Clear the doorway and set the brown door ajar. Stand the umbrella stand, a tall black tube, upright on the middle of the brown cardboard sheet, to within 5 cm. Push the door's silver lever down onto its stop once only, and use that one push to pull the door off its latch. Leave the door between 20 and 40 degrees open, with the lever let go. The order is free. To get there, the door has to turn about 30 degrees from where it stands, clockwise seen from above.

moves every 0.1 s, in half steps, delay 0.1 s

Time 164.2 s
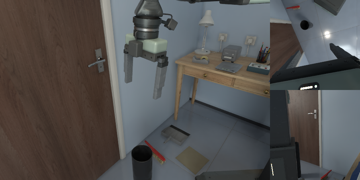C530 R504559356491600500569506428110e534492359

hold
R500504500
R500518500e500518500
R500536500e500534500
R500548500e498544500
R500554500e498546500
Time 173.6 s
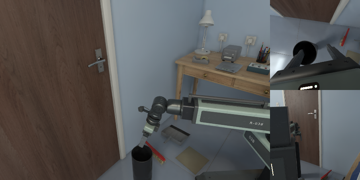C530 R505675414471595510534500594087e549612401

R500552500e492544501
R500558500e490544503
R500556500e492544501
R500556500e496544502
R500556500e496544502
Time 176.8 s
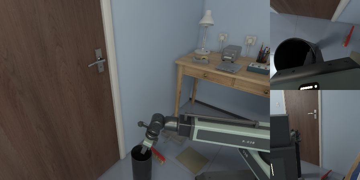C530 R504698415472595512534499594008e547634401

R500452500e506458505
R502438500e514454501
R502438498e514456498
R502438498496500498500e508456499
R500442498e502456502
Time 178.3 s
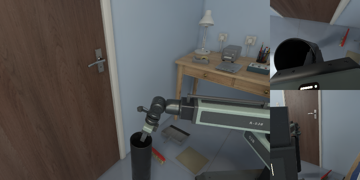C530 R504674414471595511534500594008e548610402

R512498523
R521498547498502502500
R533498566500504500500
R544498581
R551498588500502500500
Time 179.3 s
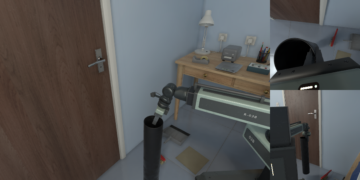C530 R527674453471595511538500593008e568610433

R572498580500504500500
R574498578
R576498577498502500500
R576500575498504500500
R579500573
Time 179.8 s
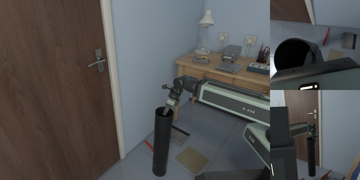C530 R547674475472595511540501592008e584610450

R581500569500504500500
R585498566
R588498562
R590498560498504500500
R593500556
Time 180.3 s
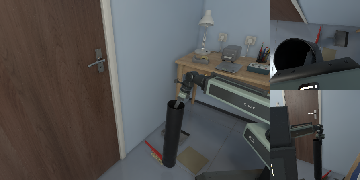C530 R568673491472595512541501591008e599610461

R593500552500504500500
R595500550
R598500547500504500500
R598500543
R598500541
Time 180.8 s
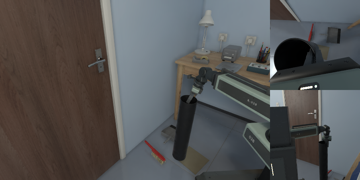C530 R597673507472595514544500590008e624610474

R599500537498504500500
R595500532
R582500525498504500500
R567500517
R543500509
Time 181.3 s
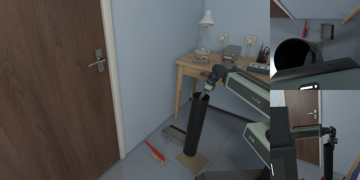C530 R620674515473595514546500589008e642610481

R526500505
R512500501
hold
hold
hold
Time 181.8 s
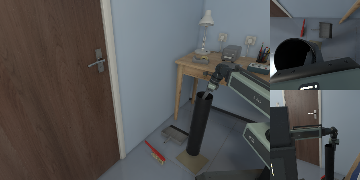C530 R624674516473595514546500589008e645610482

R500508500e504514498
R500522500e504528498
R500538498e500536500
R500550498e498544502
R500552498e496544504
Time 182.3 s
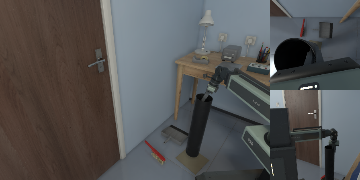C530 R624681516474595514546500589008e645617482

R500550500498500504500e500544502
R500550500e500544502
R500550498e500544500
R500550498e498544498
R500548498e500544498
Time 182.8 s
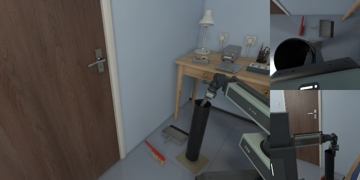C530 R624693516474596514546500589008e645629482

R500536498e507544495
R500520498e506526497
Re500510500
hold
hold
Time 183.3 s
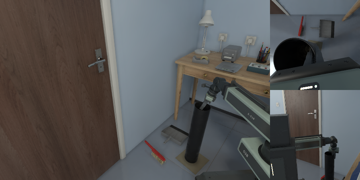C530 R623698516472595514547500589008e645635482

R500496500
hold
R500498500498500502500
hold
hold
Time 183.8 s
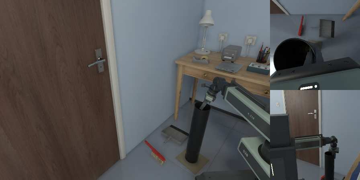C530 R623698516472595514546501589008e646634482

hold
R500502498500500498540
R500502500500500500540
R500502500500500502540
R500500500500500502533
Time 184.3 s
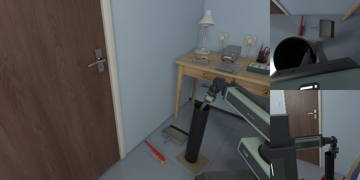C530 R623698516472595515547500588048e645635482

hold
hold
hold
hold
hold
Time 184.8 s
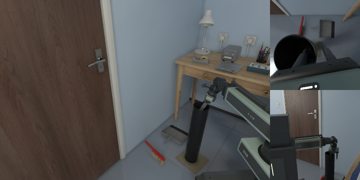C530 R623698516472595515547500588055e646635482

hold
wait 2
R500498500
R500492500e498492502
R500484500e498484502
R500476500e498476502
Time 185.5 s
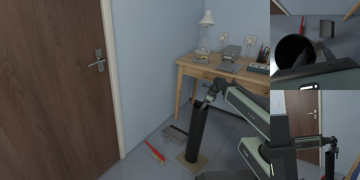C530 R623697516472595514547500588055e646634482

R500468500e498468502
R500462500e500462500
R500454500e502460500
R500448500e504456498
R500444500e504456496
